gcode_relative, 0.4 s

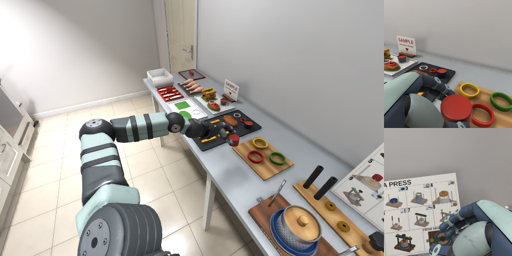R 546 -316 264, 47 66 -58, 81 -59 -1, 21, tips 13 23 104, 18 56 105, 4 55 105, -11 56 102. L 541 361 157, 47 -62 -63, -80 -60 -1, 37, tips 13 -14 104, 19 -65 106, 5 -64 105, -8 -37 47. Base. Head 53 39. Camera 103 65 622, 47 62 -63, 79 -61 0

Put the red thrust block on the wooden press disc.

T1 G91 G1 X0.3 Y-0.6 Z-0.3 A0.0 B0.0 C0.0 S20.4
T2 G91 G1 X0.3 Y-0.5 Z0.1 A0.0 B0.0 C0.0 S22.5
M100 (base) -12.0 -75.2 6.8
